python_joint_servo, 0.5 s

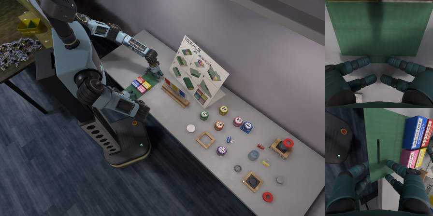R joints 40 14 -126 106 -6 -78 105, 212 13 8, 48 20 -85, 78 33 53, 30, tips 19 -23 131, 19 23 131, -19 23 131, -19 -23 131. L joints 37 30 -72 78 45 -69 -17, 438 157 -7, 4 1 -100, -40 92 -1, 31, tips 19 23 108, 19 -23 109, -19 -12 103, -19 11 103. Torso joints 862. Base. Camera 252 -810 1233, 10 48 -87, 94 -33 -8
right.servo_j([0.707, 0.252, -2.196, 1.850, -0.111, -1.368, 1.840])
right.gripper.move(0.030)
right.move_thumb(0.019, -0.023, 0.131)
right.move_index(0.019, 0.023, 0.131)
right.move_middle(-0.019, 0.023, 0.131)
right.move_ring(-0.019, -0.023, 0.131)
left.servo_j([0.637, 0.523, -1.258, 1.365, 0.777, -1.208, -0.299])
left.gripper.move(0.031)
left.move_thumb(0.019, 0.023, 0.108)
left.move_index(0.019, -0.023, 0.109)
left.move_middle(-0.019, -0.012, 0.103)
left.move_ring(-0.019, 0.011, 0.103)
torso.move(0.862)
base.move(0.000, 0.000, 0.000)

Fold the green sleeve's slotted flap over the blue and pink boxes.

right.servo_j([0.754, 0.279, -2.160, 1.982, -0.065, -1.447, 1.794])
right.gripper.move(0.000)
right.move_thumb(0.019, -0.008, 0.126)
right.move_index(0.019, 0.001, 0.123)
right.move_middle(-0.019, 0.001, 0.123)
right.move_ring(-0.019, 0.000, 0.123)
left.servo_j([0.636, 0.520, -1.261, 1.359, 0.771, -1.206, -0.296])
left.gripper.move(0.015)
left.move_thumb(0.019, 0.013, 0.103)
left.move_index(0.019, -0.009, 0.102)
left.move_middle(-0.019, -0.011, 0.103)
left.move_ring(-0.019, 0.010, 0.103)
